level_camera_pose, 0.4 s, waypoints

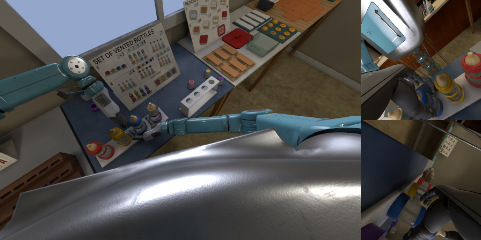R -202 567 230, -75 28 59, -62 0 -79, 86, tips 15 -5 124, 21 97 125, 4 95 125. L -261 476 224, 0 100 0, -74 0 67, 69, tips 16 -5 125, 21 -88 126, 4 -89 126. Base. Camera 646, 0 91 42, 100 0 0
R450642307425528559438500421086t500500500i500500500m500500500 L435619306500600500426500567069t500500500i500500500m500500500 B500500500

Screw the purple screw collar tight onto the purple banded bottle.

R464635305428527563434500425084t500502500m500501500 L420624313501600499403501524069i500499500m500499500
